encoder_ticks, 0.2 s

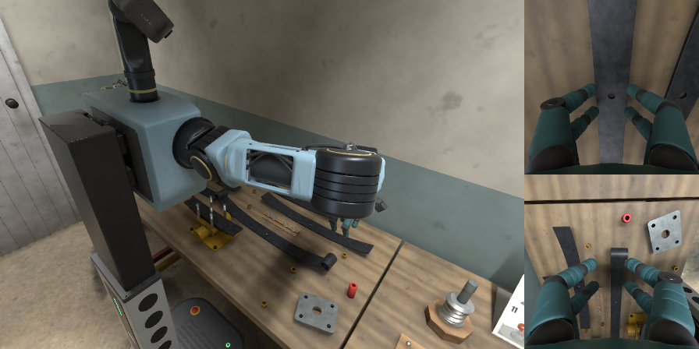R joints 16 102 -33 117 -87 70 21, 362 -431 208, 0 0 -100, -100 0 0, 38, tips 19 -27 131, 19 27 131, -19 27 131, -19 -27 131. L joints 80 67 -124 109 -111 52 51, 362 317 25, -1 0 -100, 100 1 -1, 38, tips 19 27 131, 19 -27 131, -19 -26 131, -19 27 131. Torso joints 792. Base. Camera -244 -630 740, 65 56 -52, 66 -75 2
2235,3213,1674,3378,1063,2848,2290,38,19,-27,131,19,27,131,-19,27,131,-19,-27,131,2963,2812,635,3289,786,2636,2626,38,19,27,131,19,-27,131,-19,-26,131,-19,27,131,792,0,0,2048

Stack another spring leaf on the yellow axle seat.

2236,3214,1675,3378,1065,2849,2289,38,19,-27,131,19,27,131,-19,27,131,-19,-27,131,2933,2804,649,3274,770,2621,2628,38,19,27,131,19,-27,131,-19,-27,131,-19,27,131,791,0,0,2048
